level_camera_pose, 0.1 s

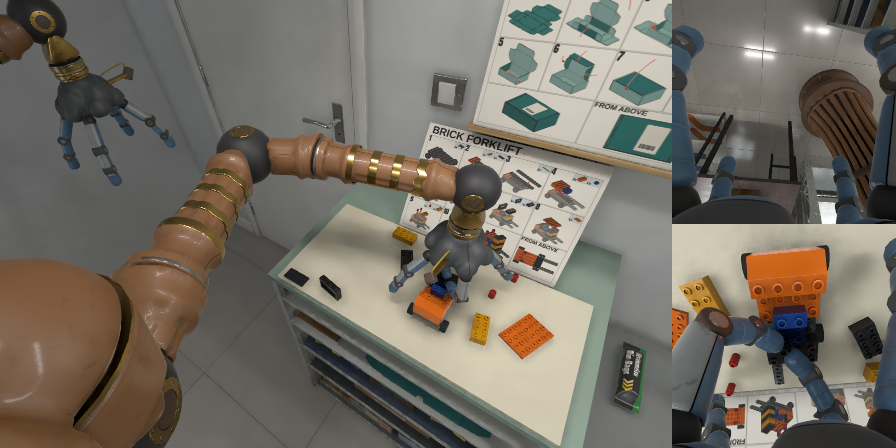R 197 666 442, -1 100 2, -6 -2 100, 9, tips 0 -14 162, 124 0 173, 0 15 162, -133 0 168. L -550 413 689, 0 100 0, 96 0 29, 195, tips 0 110 179, 110 0 179, 0 -110 179, -110 0 179. Base. Camera 748, -6 71 70, 100 9 0
R549666361499600502494498600009t500500500i500500500m500500500r500500500 L362603422500600500596500529195t500500500i500500500m500500500r500500500 B500500500

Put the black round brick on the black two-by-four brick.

R549667361499600501494499600000t500508494i493500503m500486491r506500504 L363603422
